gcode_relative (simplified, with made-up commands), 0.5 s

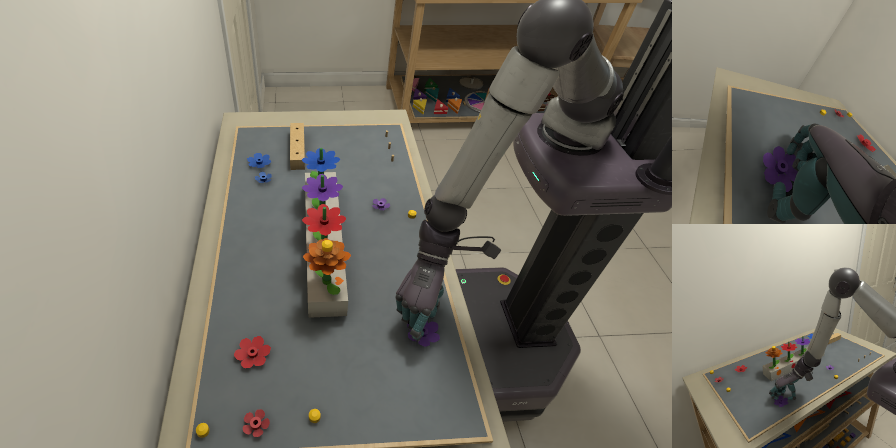R 420 339 23, -8 19 -98, 58 81 10, 27, tips 16 18 107, 16 75 107, 6 44 74, -10 40 66, -22 39 59. Base. Camera 646 812 819, -6 -69 -72, -100 6 2

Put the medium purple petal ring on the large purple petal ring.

G91 G1 X-0.6 Y-0.7 Z-11.7 A0.0 B0.0 C0.0 S25.8
M100 (thumb) 0.0 0.3 -1.0
M100 (ring) 0.0 1.1 0.0
